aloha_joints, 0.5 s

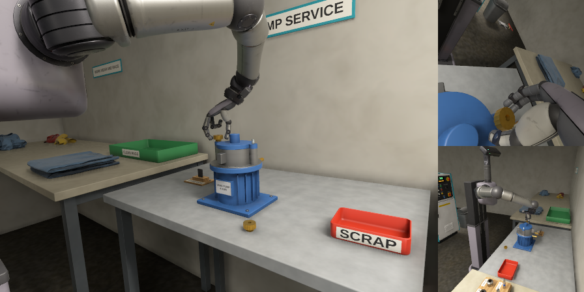R joints 103 35 57 79 146 69 82, 488 -81 199, 0 -1 -100, -51 86 -1, 36, tips 13 15 105, 20 64 105, 5 64 106, -8 34 56. Torso joints 823. Base. Camera -114 -596 292, 75 64 -15, 64 -76 -5
[1.805, 0.609, 1.001, 1.371, 2.543, 1.204, 1.435, 0.45, 0.013, 0.015, 0.105, 0.020, 0.064, 0.105, 0.005, 0.064, 0.106, -0.008, 0.034, 0.056, 0.823, 0.000, 0.000, 0.000]

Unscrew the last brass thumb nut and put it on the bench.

[2.078, 0.763, 0.706, 1.810, 2.376, 0.482, 2.341, 0.45, 0.013, 0.015, 0.105, 0.020, 0.064, 0.105, 0.005, 0.063, 0.105, -0.008, 0.034, 0.055, 0.824, 0.000, 0.000, 0.000]
